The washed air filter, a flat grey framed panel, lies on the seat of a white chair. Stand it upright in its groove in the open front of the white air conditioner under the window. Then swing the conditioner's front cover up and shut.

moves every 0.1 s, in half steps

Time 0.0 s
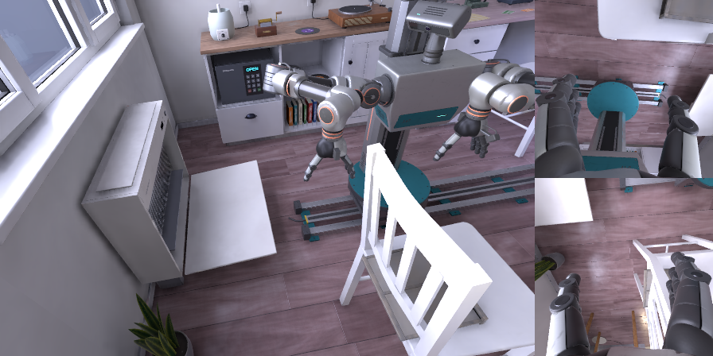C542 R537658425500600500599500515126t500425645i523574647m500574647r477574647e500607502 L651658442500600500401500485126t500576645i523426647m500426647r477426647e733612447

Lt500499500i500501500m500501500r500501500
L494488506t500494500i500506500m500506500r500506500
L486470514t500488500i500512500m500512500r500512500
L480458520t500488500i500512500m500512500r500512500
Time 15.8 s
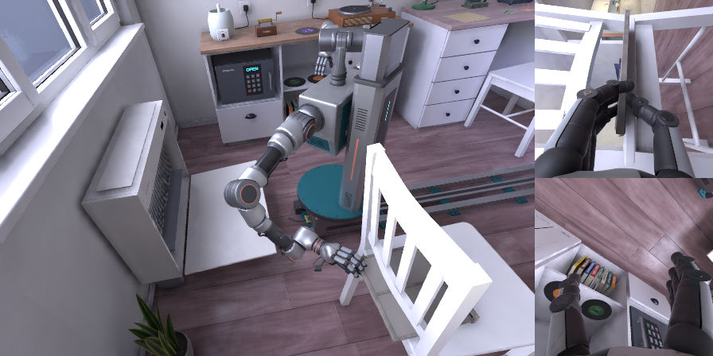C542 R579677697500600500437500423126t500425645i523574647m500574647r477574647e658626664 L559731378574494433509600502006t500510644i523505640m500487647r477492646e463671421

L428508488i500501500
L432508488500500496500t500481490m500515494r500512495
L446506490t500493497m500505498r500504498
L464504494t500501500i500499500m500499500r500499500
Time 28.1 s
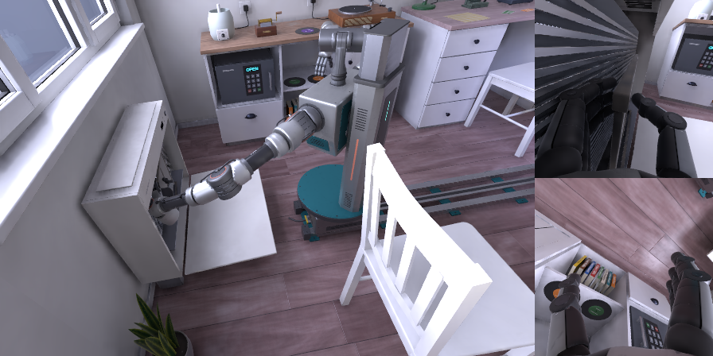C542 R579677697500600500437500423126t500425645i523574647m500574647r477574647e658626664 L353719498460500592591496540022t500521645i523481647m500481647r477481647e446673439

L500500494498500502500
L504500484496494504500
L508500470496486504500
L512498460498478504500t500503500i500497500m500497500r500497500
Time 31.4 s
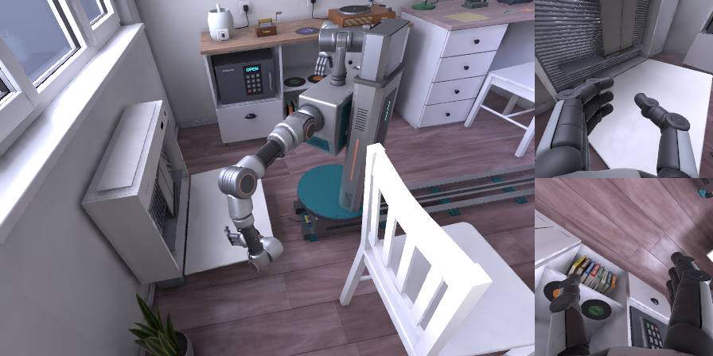C542 R579677697500600500437500423126t500425645i523574647m500574647r477574647e658626664 L445750443427524564566500575030t500525645i523477647m500477647r477477647e462658420

L614550470494502492500
L612550470494502492500
L612550470492502492500
L612552472492502492500
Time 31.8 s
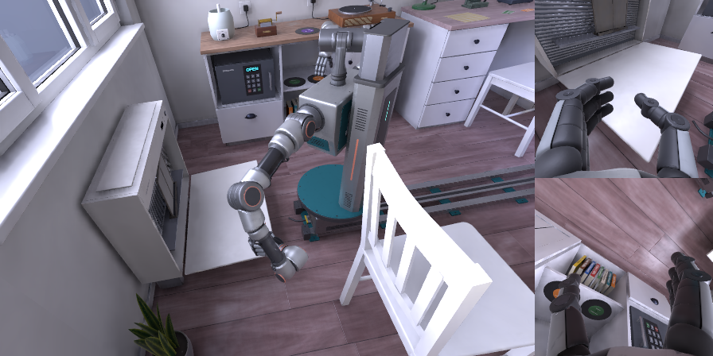C542 R579677697500600500437500423126t500425645i523574647m500574647r477574647e658626664 L470761436430532564568500574030t500525645i523477647m500477647r477477647e467675419

L612552472494502492500
L606554474494502492500e560570492
L584568480494502494500e566566494
L558586490494500494500e564564500
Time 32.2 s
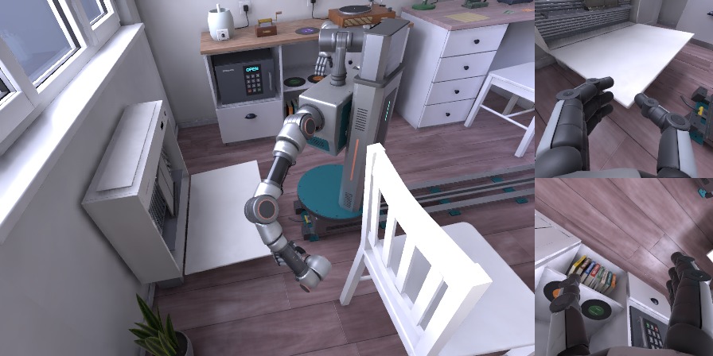C542 R579677697500600500437500423126t500425645i523574647m500574647r477574647e658626664 L492774430433538564569500572030t500525645i523477647m500477647r477477647e480691417

L526606500e562568510
L502620508
L488620516
L480610522
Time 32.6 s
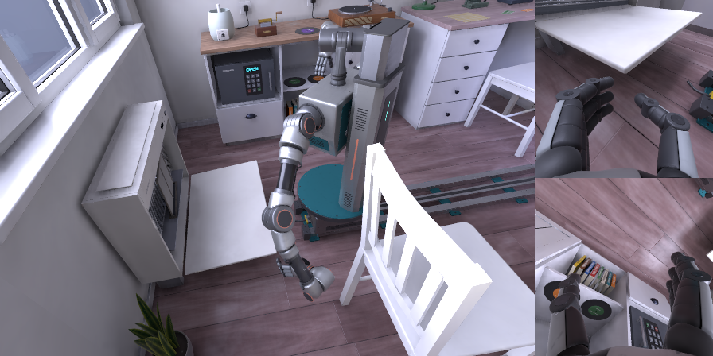C542 R579677697500600500437500423126t500425645i523574647m500574647r477574647e658626664 L495799431434539564569499572030t500525645i523477647m500477647r477477647e494708422

L468580536
L458546550
L450520558
L450506560
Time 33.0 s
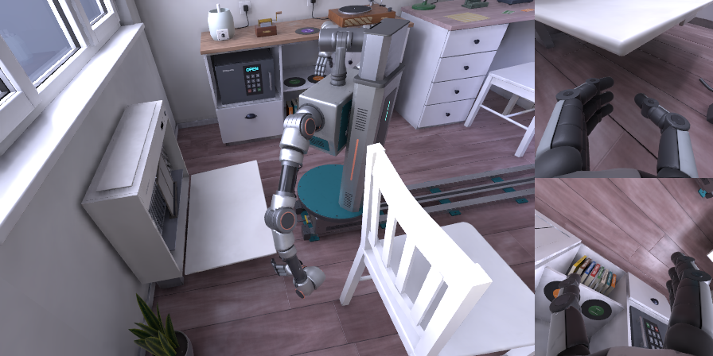C542 R579677697500600500437500423126t500425645i523574647m500574647r477574647e658626664 L487810441433540563569500573030t500525645i523477647m500477647r477477647e493714427

L460502548
L474500530
L488498514
hold
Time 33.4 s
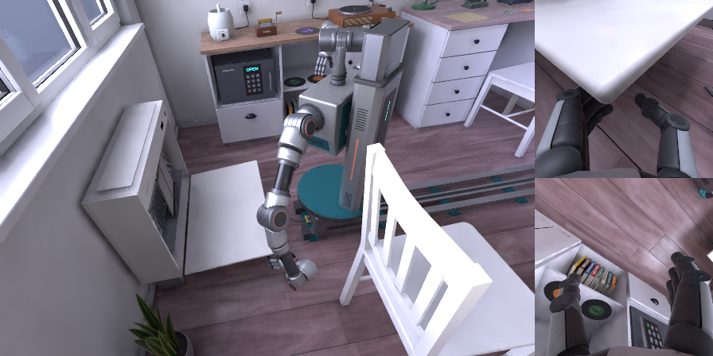C542 R579677697500600500437500423126t500425645i523574647m500574647r477574647e658626664 L481811449433541563568500573030t500525645i523477647m500477647r477477647e487712428

hold
hold
L500492500
L498482500
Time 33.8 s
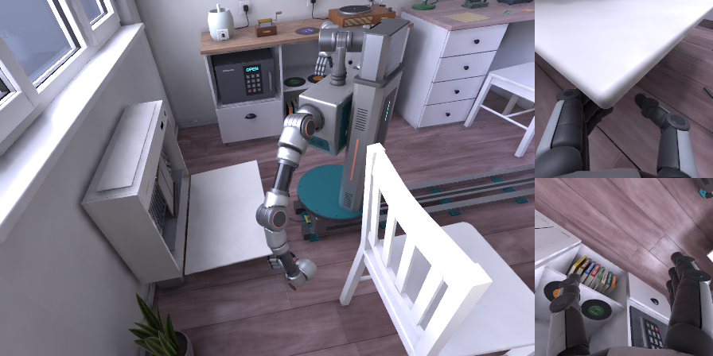C542 R579677697500600500437500423126t500425645i523574647m500574647r477574647e658626664 L481809449434541563569500573030t500525645i523477647m500477647r477477647e487712428

L496468500
L496454500
L494438500
L490422500500498502500
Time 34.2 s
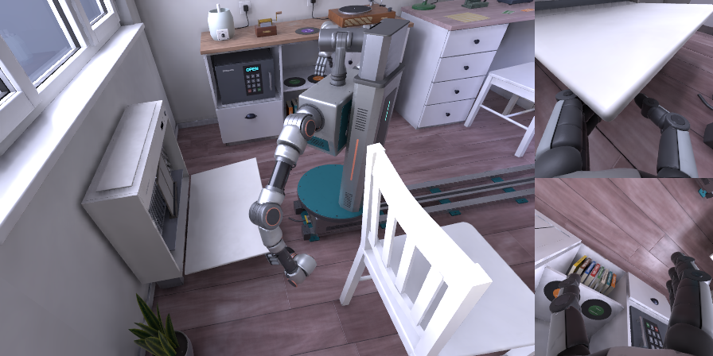C542 R579677697500600500437500423126t500425645i523574647m500574647r477574647e658626664 L480798449433541562568499573030t500525645i523477647m500477647r477477647e481703424

L486410498e454430480
L482404498500498500500e454422482
L476400498500494500500e456414484
L468396496498494502500i500502500
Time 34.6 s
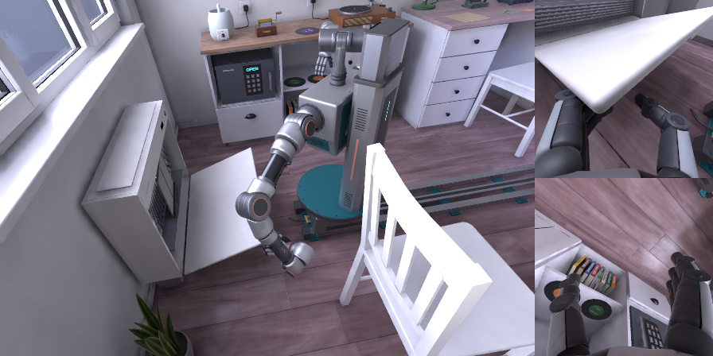C542 R579677697500600500437500423126t500425645i523574647m500574647r477574647e658626664 L475777448431541560565498576030t500525645i523475647m500477647r477477647e471686420

L462396496498494504500
L458398496498492504500
L452402494498492502500
L446406492498492502500i500502500
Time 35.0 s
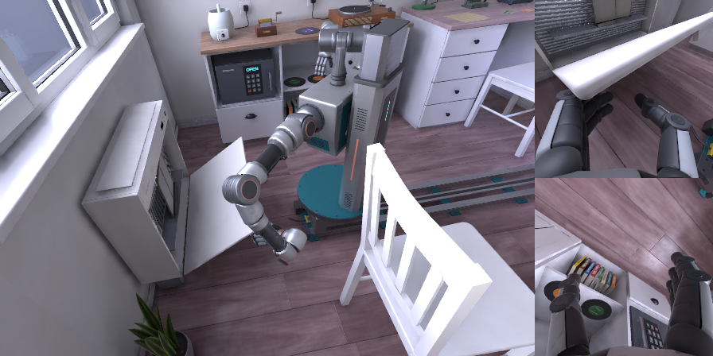C542 R579677697500600500437500423126t500425645i523574647m500574647r477574647e658626664 L465755447427541555560499580030t500525645i523477647m500477647r477477647e464664419

L440408492498494502500
L434412492500494502500
L430416490500492502500
L424422490498492502500
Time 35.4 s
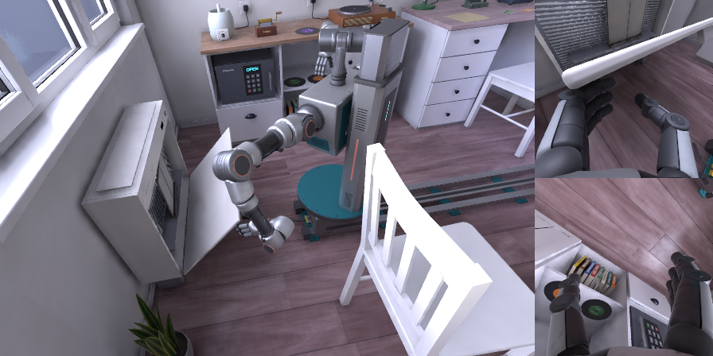C542 R579677697500600500437500423126t500425645i523574647m500574647r477574647e658626664 L450737445424541550555499584030t500525645i523480646m500477647r477477647e460641422

L418426488498494502500i500497500
L416432488498494502500
L412436488498492502500i500496500
L410442486500494500500i500495500
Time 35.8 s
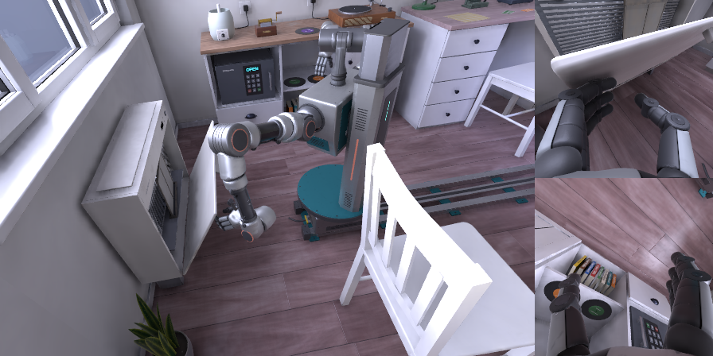C542 R579677697500600500437500423126t500425645i523574647m500574647r477574647e658626664 L433724443421540546551500586030t500525645i523481646m500477647r477477647e460621429

L410450484500496500500i500494501
L408456484
L410462484i500493501
L414466486i500492501
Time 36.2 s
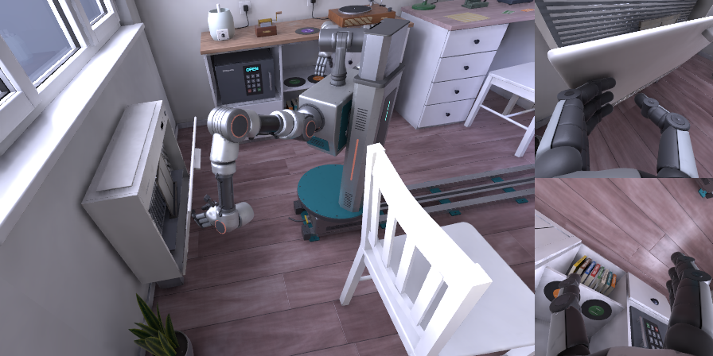C542 R579677697500600500437500423126t500425645i523574647m500574647r477574647e658626664 L411713440420540545549499587030t500525645i523480646m500477647r477477647e461610435

L420474486
L424480486i500493501
L432486488i500493502
L440488490
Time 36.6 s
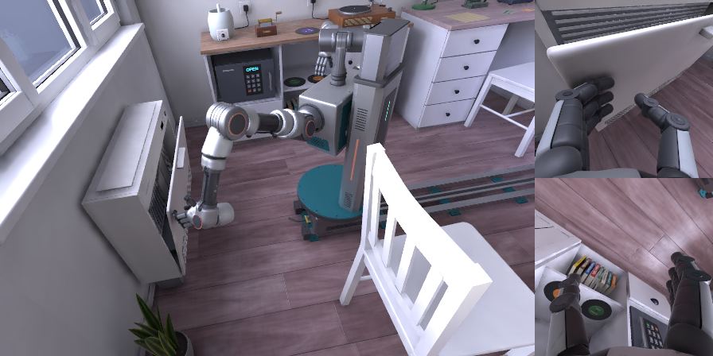C542 R579677697500600500437500423126t500425645i523574647m500574647r477574647e658626664 L395709438421540545549499587030t500525645i523478646m500477647r477477647e460609437

L448492490i500493502
L454494492
L466496494
L478498496
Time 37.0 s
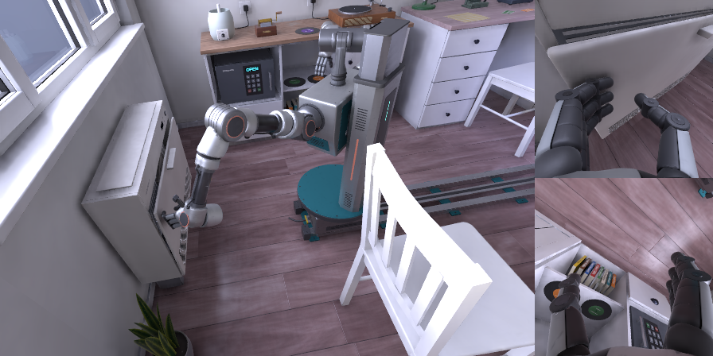C542 R579677697500600500437500423126t500425645i523574647m500574647r477574647e658626664 L386708436421540545549499587030t500525645i523476647m500477647r477477647e458610438

L490500498
hold
hold
L498500500
L494500500
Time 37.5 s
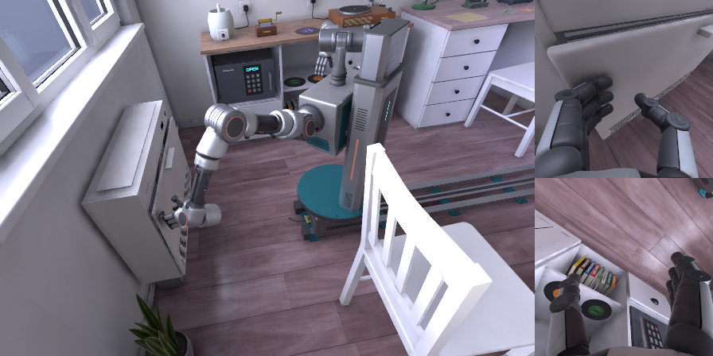C542 R579677697500600500437500423126t500425645i523574647m500574647r477574647e658626664 L386708436420540545549500587030t500525645i523476647m500477647r477477647e458610438

L492500498i500496501
L490500498
L490500498i500497501
L490500498
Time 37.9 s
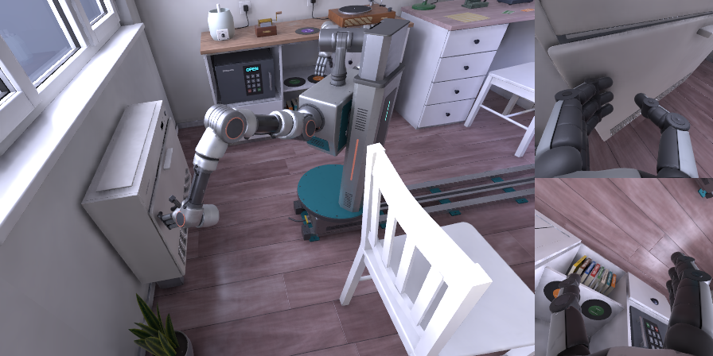C542 R579677697500600500437500423126t500425645i523574647m500574647r477574647e658626664 L384708436420540545549500587030t500525645i523476647m500477647r477477647e458611438

L488500498i500498501
L486500500
L484500500
L484500500i500492503
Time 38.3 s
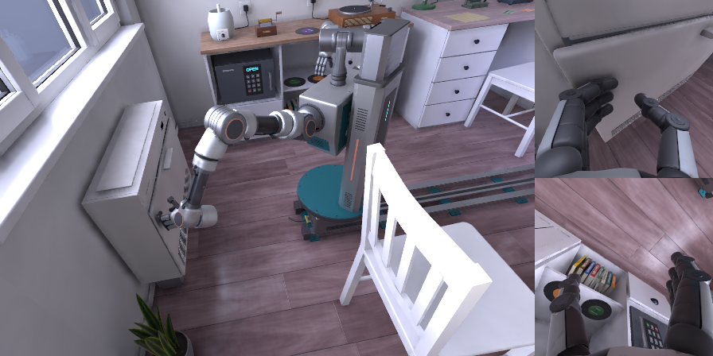C542 R579677697500600500437500423126t500425645i523574647m500574647r477574647e658626664 L382708435420540545549500587030t500525645i523483645m500477647r477477647e457612437

L482500502i500489504
L500500504i500486504
Li500483504
Li500484504
